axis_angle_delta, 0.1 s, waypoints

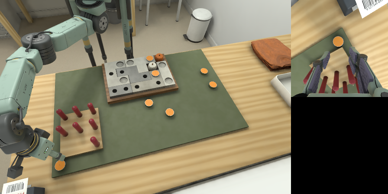R 894 -28 106, -2 1 -100, -25 -97 0, 50. Base. Camera 1011 282 701, -53 0 -85, -4 100 3

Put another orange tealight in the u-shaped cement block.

position: 2.2 -0.1 -3.8; rotation: -0.08 -0.70 0.71 1.4
base: 0.0 0.0 0.0
